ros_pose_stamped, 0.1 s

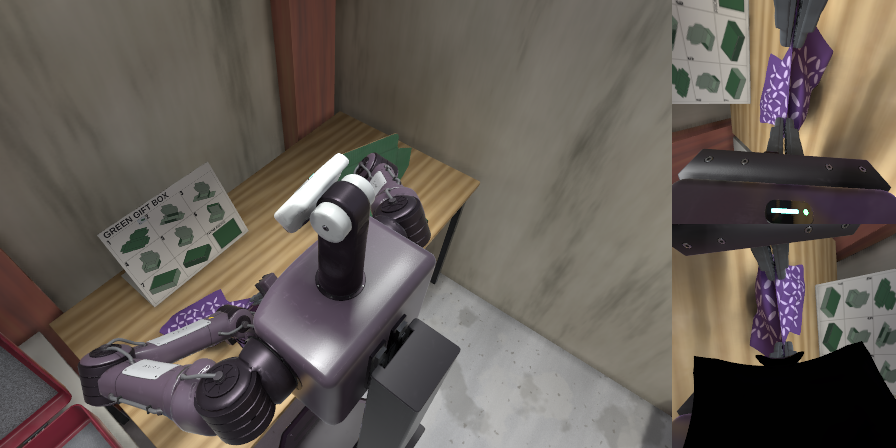R 413 -62 921, 64 31 -70, 74 0 67, 2. L 412 47 919, 68 0 -73, -73 -1 -68, 2. Base. Camera -177 302 2073, 40 -50 -77, -77 -64 1
right_pose: {position: {x: 0.4129, y: -0.0621, z: 0.9207}, orientation: {x: 0.613, y: 0.690, z: 0.355, w: 0.151}}
right_gripper: {position: 0.0024}
left_pose: {position: {x: 0.4124, y: 0.0475, z: 0.9191}, orientation: {x: -0.662, y: 0.655, z: -0.258, w: 0.257}}
left_gripper: {position: 0.0023}
base: {forward: 0.0000, left: 0.0000, turn_left: 0.000}

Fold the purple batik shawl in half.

right_pose: {position: {x: 0.3917, y: -0.0622, z: 0.9004}, orientation: {x: 0.609, y: 0.688, z: 0.362, w: 0.157}}
right_gripper: {position: 0.0036}
left_pose: {position: {x: 0.3925, y: 0.0468, z: 0.8987}, orientation: {x: -0.661, y: 0.654, z: -0.261, w: 0.259}}
left_gripper: {position: 0.0000}
